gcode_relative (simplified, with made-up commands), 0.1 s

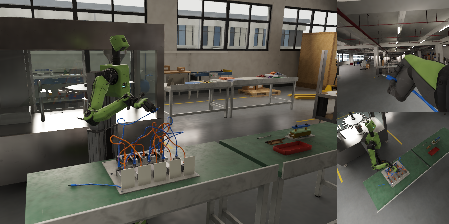R 620 -390 1262, 82 8 -56, 46 -68 57, 0, tips 19 36 106, 19 55 108, 6 46 61, -10 44 54. Base. Camera 1351 -1665 1629, -44 86 -24, 89 46 1

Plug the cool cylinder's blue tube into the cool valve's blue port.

G91 G1 X-2.4 Y-0.4 Z1.7 A-0.2 B-0.3 C-0.3 S0.4
M100 (thumb) -0.4 -2.7 2.0
M100 (index) -0.7 2.4 2.4
M100 (base) -7.5 0.0 0.6
